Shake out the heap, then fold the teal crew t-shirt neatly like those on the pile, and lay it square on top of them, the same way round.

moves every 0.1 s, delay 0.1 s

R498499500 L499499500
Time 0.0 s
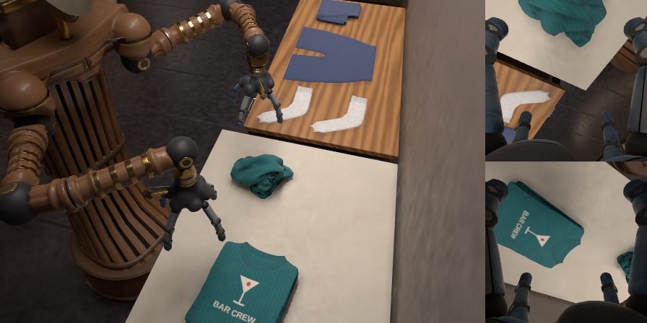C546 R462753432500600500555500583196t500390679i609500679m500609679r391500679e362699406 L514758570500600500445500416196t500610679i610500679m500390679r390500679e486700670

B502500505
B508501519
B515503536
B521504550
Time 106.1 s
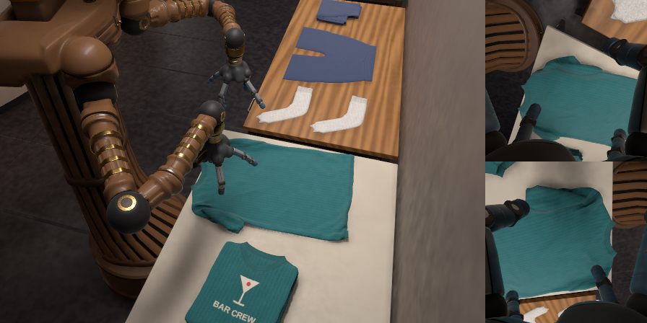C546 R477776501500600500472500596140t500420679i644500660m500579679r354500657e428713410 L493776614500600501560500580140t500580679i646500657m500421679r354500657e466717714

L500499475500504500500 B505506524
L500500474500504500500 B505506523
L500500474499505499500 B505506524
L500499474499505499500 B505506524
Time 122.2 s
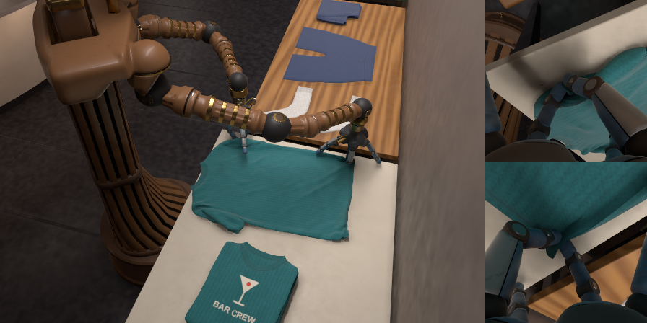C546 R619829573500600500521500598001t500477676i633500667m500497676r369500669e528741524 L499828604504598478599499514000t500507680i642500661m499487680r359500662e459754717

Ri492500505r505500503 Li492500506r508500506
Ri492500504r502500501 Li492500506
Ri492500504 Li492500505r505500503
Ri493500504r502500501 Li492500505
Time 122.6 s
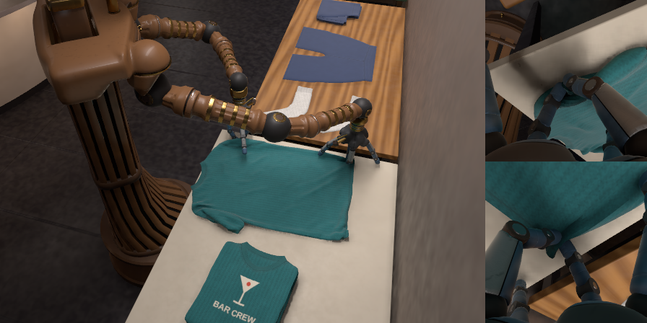C546 R619829573500600500521500598001t500477676i623500673m500497676r373500672e528741524 L499828604503598478599500514000t500507680i633500668m499487680r368500669e459754717

Rr504500502 Li493500505r502500501
Ri495500503 Li492500505r505500503
Rr504500502 Li495500503r506500503
Rr504500502 Li501500499
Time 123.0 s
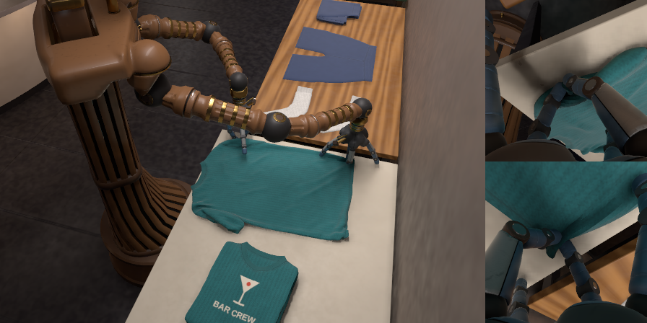C546 R619829573500600500521500598001t500477676i617500676m500497676r377500674e528741524 L499828604503598478599500514000t500507680i624500674m499487680r373500672e459754717

Li501500499r504500502
Rr503500501 Li499500500r505500502
Rr503500501 Lr505500503
Li497500501r505500502
Rr503500501 Li496500502r504500502
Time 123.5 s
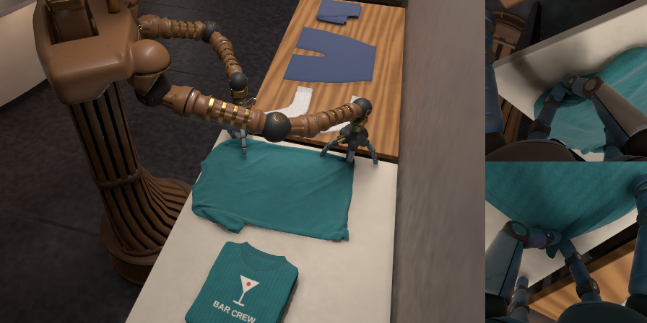C546 R619829573500600500521500598001t500477676i616500677m500497676r381500676e528741524 L499828604503598478599500514000t500507680i622500675m499487680r380500675e459754717

R499499501r503500501 L499504501r502500501
R499498502 L500502502i496500502r502500500
R499497503 L501498504502500500500r501500500
R499495503 L503493507503500500500
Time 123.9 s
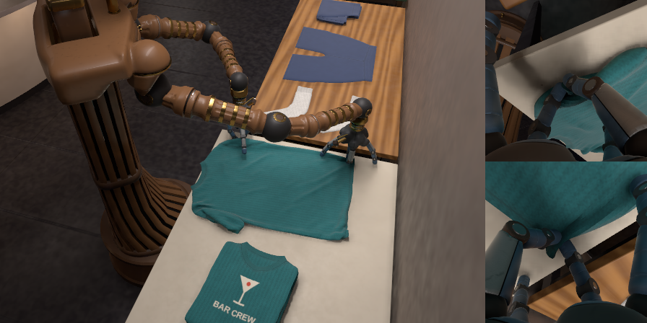C546 R620829573500600500521500598001t500477676i616500677m500497676r385500677e528741524 L499828605503598479599500514000t500506680i618500677m498487681r385500677e459754717

R499494503 L504490508503500500500t500471481i498500500m502540470e505487501
R499493504 L505488509503500500500t500477486i497500501m502533478r502500501
R499493504 L505488510503499501500t500483490i496500501m502525485r504500502
R500493504 L505490510502498501500t500485491i498500501m502524486r502500501
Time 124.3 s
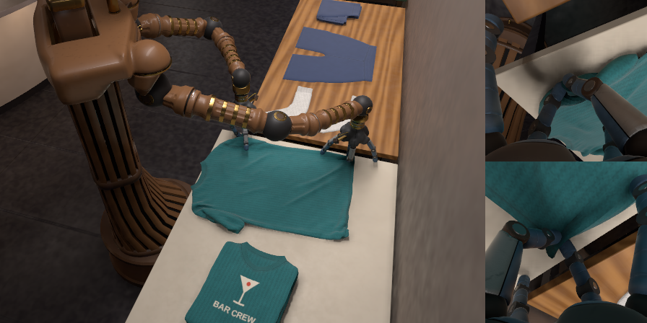C546 R620827575500600500521500598001t500477676i616500677m500497676r385500677e529740525 L501824609503599483599500514000t500506681i615500677m498487681r385500677e461749717

R500494504 L505490510502497500500i499500500
R499494504 L505490511503497500500i501500500r498500499
R500494503 L505491511503498501500i502500499
R500494503 L506492511503498501500
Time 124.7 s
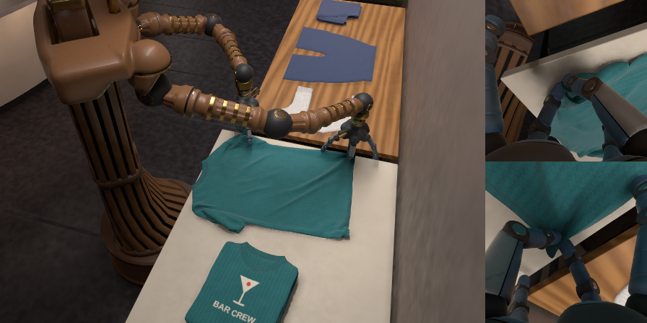C546 R620825576500600500521500598001t500477676i616500677m500497676r385500677e529739526 L504820614502599487598500518000t500506681i614500678m498486681r386500678e462745718

R499494504 L506492511503497501500
R499494504 L505493511
R499496503 L504495509502498500500r499500500
R499497502 L502497507
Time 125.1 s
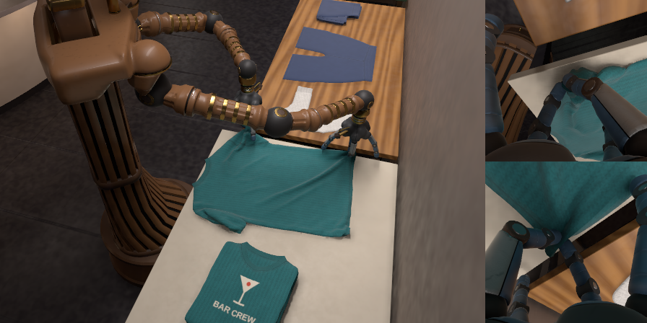C546 R621823578500600500521500598001t500477676i616500677m500497676r385500677e530738528 L507817618501600490598501522000t500506680i615500677m498486681r385500677e462742719

L501498503
hold
hold
hold
hold
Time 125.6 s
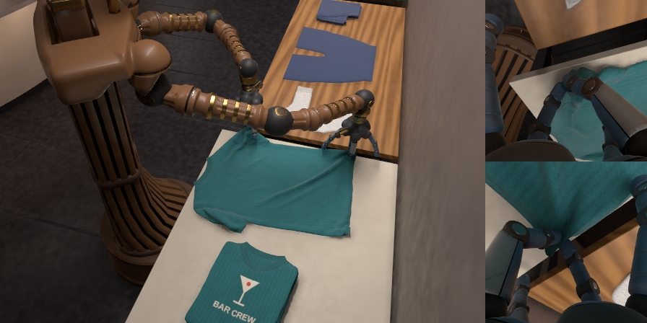C546 R621822578500600500521500598001t500477676i616500677m500497676r385500677e530737528 L508816619501600492597501522000t500506680i615500677m498486681r384500677e462741719

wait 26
R498497500 L498497499500499500500
R498496499 L497495497500498500500
R498495497 L496493494500498500500
R497494496 L496491492501497501500
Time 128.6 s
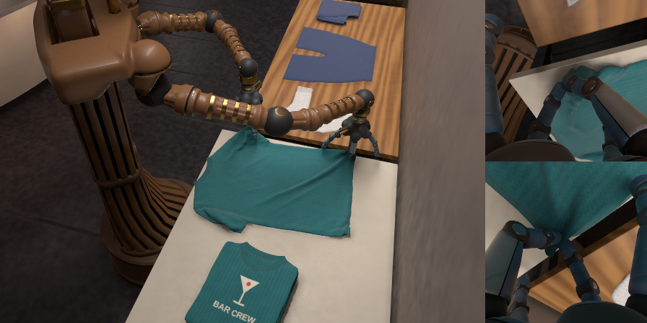C546 R621822578500600500521500598001t500477676i616500677m500497676r385500677e530737528 L507815618501600492597501524000t500506680i615500677m498486681r384500677e463740719

R497492496 L496488489501496501500
R497491495 L495487487501495501500t500483490m502526484e509493490
R497491494 L494486487501494501500t500481488i501500500m502530481
R497491494 L494486487501495501500t500483490i500500501m502526484r501500500
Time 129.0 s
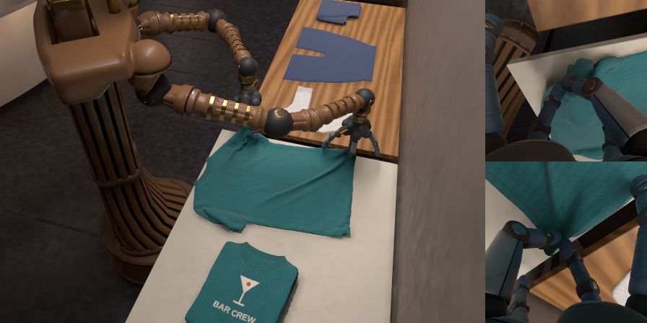C546 R621819575500600500521500598001t500477676i616500677m500497676r385500677e529736525 L506810613500600493595502531000t500506680i615500677m498486681r384500677e466738715

R497491495 L494486487501495500500t500481488m502530481
R497491494 L494486487500495500500t500482489m501528483
R497491494 L494486486500495501500t500481488i499500500m501530481
R497491494e501494500 L494487485501495502500t500478486i501500499m501533478r499500500
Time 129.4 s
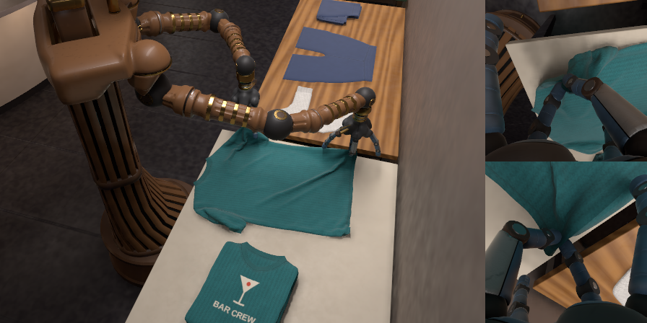C546 R620816572500600500521500598001t500477676i616500677m500497676r385500677e529735521 L504804607500600494592502539000t500506680i615500678m499486681r386500677e470735711

R497492493 L494487485500495502500t500476484i501500499m501537475
R496492493 L494486484499494502500t500473482i501500499m501540471
R496492493 L493487484499494503500t500471479m501543467
R497492493 L493488484499495503500
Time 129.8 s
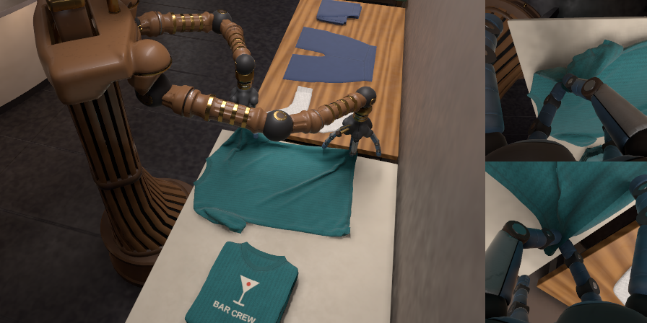C546 R619813569500600500521500598001t500477676i616500677m500497676r385500677e528733517 L501798600497600494588505547000t500506680i616500677m499487681r384500677e473734705

R497493492 L493489483499495503500
R497493492 L493490483499494503500t500473482i499500500m501540471e507496486
R496494491 L493491483499494503500t500476484m501536474r501500500
R496495491 L493492482499495502500t500473482m501540471
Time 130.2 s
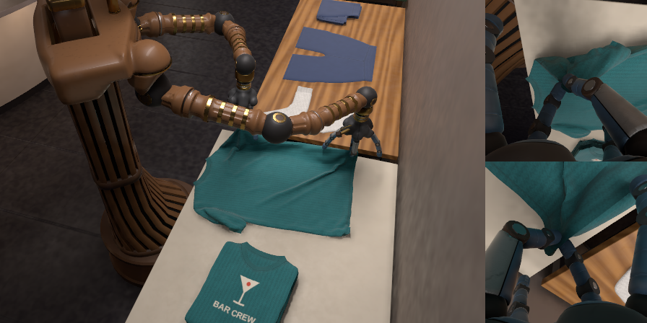C546 R618810566500600500521500598001t500477676i616500677m500497676r385500677e528732513 L498794592493599493583510555000t500506680i615500677m499486681r384500677e476732698

R496496491 L492495481499495502500t500471479i501500500m501543467
R496497491 L492498481499495503500t500473482m501540471
R496499490 L493500481498495503500t500476484i500500501m501536474
R496500490 L494501481498495502500t500481488i497500501m501529481r501500501
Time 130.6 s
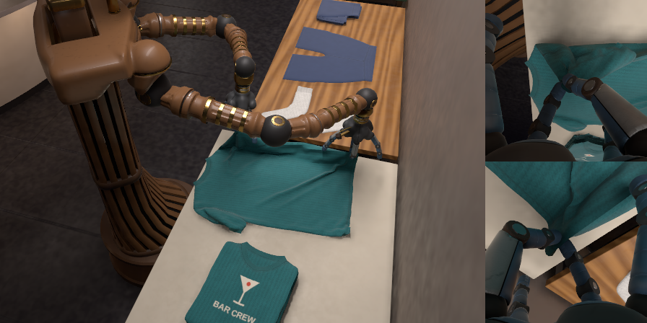C546 R617809561500600500521500598001t500477676i616500677m500497676r385500677e526732509 L496792583490599491578514561000t500506680i616500677m499486681r386500678e479733692

R496501490 L493504481498495502500t500485491i498500501m501524486
R496502490 L493506480497496502500i499500500r501500500
R496503490 L493508481497496502500i501500499r499500499e502508487
R496504490 L493509482498496502500i501500499
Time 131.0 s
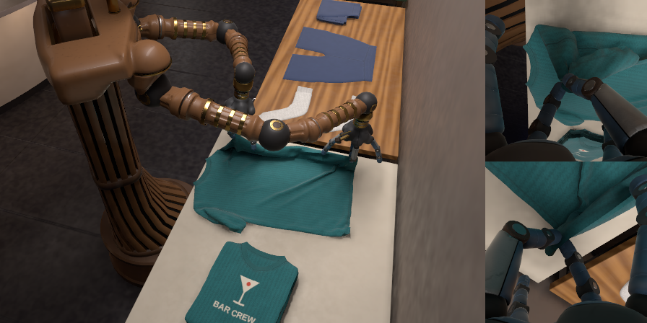C546 R616810556500600500521500598001t500477676i616500677m500497676r385500677e525733506 L493794574487598487573519566000t500506680i614500678m499486682r387500678e480736685

R496505491 L493511482498495503500
R496505491 L494512482498495503500i501500500
R496505491e499501498 L495513483497496502500i501500500
R496506491 L494513484497496502500
